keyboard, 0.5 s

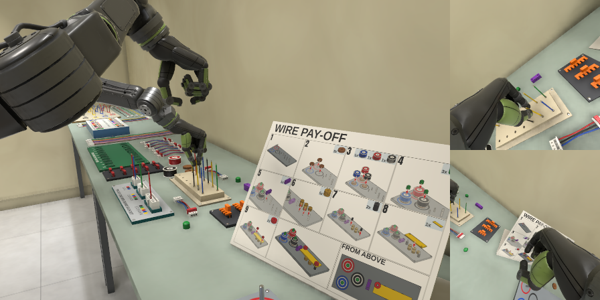R -78 98 745, 0 100 0, 90 0 44, 7, tips 17 31 107, 18 62 108, 7 44 74, -10 40 66, -21 39 60. L -99 309 1106, 6 100 0, -90 6 -43, 0, tips 15 -37 125, 17 -52 126, 7 -44 71, -10 -41 63, -22 -39 58. Base. Camera 424, -1 24 97, 100 5 0

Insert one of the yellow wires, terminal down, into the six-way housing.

L> a30 r35 s21
